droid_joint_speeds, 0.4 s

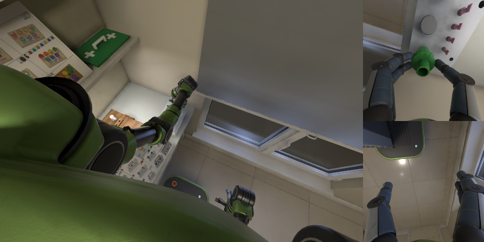R joints -1 -38 112 0 -108 1, 152 -219 70, 11 0 -99, 99 0 11, 126, tips 0 -75 146, 12 74 147, -12 74 147. L joints 0 26 64 -39 -98 -81, 603 290 159, -1 -1 -100, -21 98 -1, 42, tips 0 30 145, 12 -29 147, -12 -30 147. Torso joints 784. Base. Head 25 62. Camera 91 27 991, 42 20 -88, 42 -91 0

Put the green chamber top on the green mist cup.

[0.00, 0.00, 0.00, 0.00, 0.00, 0.00, 0.00, 0.000, 0.000, 0.000, 0.000, 0.000, 0.000, 0.000, 0.000, 0.000, 0.00, 0.01, -0.05, 0.00, 0.03, 0.03, 0.78, 0.000, 0.000, 0.000, 0.000, 0.000, 0.000, 0.000, 0.000, 0.000, 0.000, 0.000, 0.000, 0.000, 0.00, 0.00]
